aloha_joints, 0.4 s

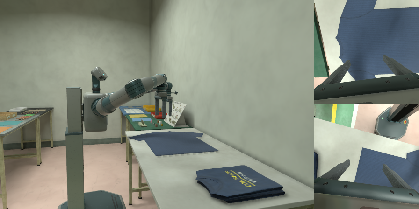R joints 140 64 -117 116 -64 98 -132, 463 -387 282, 0 0 -100, 0 100 0, 128. L joints 104 11 -89 69 102 -98 59, 687 16 225, 0 0 -100, 0 -100 0, 128. Torso joints 613. Base. Camera -81 -1786 520, 35 93 -11, 94 -35 1
[1.817, 0.187, -1.561, 1.202, 1.777, -1.708, 1.031, 1.00, 2.448, 1.123, -2.050, 2.025, -1.112, 1.712, -2.297, 1.00, 0.613, 0.000, 0.000, 0.000]

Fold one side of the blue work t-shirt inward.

[1.816, 0.190, -1.561, 1.200, 1.776, -1.708, 1.026, 1.00, 2.446, 1.117, -2.049, 2.024, -1.110, 1.710, -2.293, 1.00, 0.613, 0.000, 0.000, -0.101]
